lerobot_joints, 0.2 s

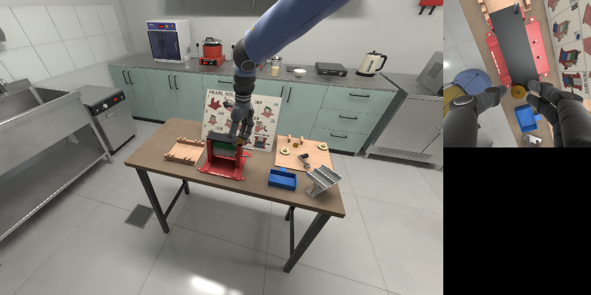R joints 136 8 -146 104 -34 33 -144, 768 -55 193, 0 1 -100, 81 -59 0, 39, tips 0 -31 177, 15 30 178, -15 30 178. Torso joints 683. Base. Head 2 39. Camera 142 0 649, 77 3 -63, 4 -100 0
{"j1.pos": 135.9, "j2.pos": 8.3, "j3.pos": -146.4, "j4.pos": 104.5, "j5.pos": -34.4, "j6.pos": 33.4, "j7.pos": -144.2, "grip.pos": 25, "thumb_x.pos": 0.0, "thumb_y.pos": -31.5, "thumb_z.pos": 176.9, "index_x.pos": 15.2, "index_y.pos": 29.6, "index_z.pos": 177.7, "middle_x.pos": -15.2, "middle_y.pos": 29.7, "middle_z.pos": 177.5, "t1.pos": 682.6, "forward.pos": 0.0, "left.pos": 0.0, "turn_left.pos": 0.0, "pan.pos": 2.1, "tilt.pos": 39.0}

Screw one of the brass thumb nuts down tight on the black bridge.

{"j1.pos": 135.9, "j2.pos": 8.3, "j3.pos": -146.4, "j4.pos": 104.4, "j5.pos": -34.4, "j6.pos": 33.4, "j7.pos": -144.2, "grip.pos": 25, "thumb_x.pos": 0.0, "thumb_y.pos": -29.5, "thumb_z.pos": 176.9, "index_x.pos": 15.2, "index_y.pos": 29.3, "index_z.pos": 177.8, "middle_x.pos": -15.2, "middle_y.pos": 29.8, "middle_z.pos": 177.5, "t1.pos": 682.6, "forward.pos": 0.0, "left.pos": 0.0, "turn_left.pos": 0.0, "pan.pos": 2.0, "tilt.pos": 39.0}
